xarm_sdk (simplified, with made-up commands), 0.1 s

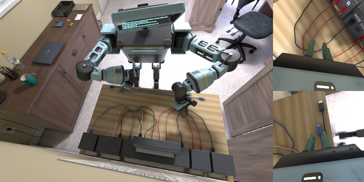R 325 -167 56, -2 -50 -86, -100 5 0, 26. L 542 284 101, 42 31 -85, 61 -80 0, 26. Base. Camera 849 62 932, -49 -12 -86, -9 99 -8
right.set_servo_cartesian([324.6, -167.1, 55.8, -179.8, -30.2, -93.2])
right.set_gripper_position(199)
left.set_servo_cartesian([541.8, 283.7, 101.4, 179.8, -31.6, 37.4])
left.set_gripper_position(200)
base.move(0.0, 0.0, 0.0)

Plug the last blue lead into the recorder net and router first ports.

right.set_servo_cartesian([324.6, -167.0, 55.8, -179.8, -30.3, -93.2])
left.set_servo_cartesian([509.3, 308.3, 96.0, 180.3, -31.1, 46.4])
base.move(-0.1, 0.0, 0.0)
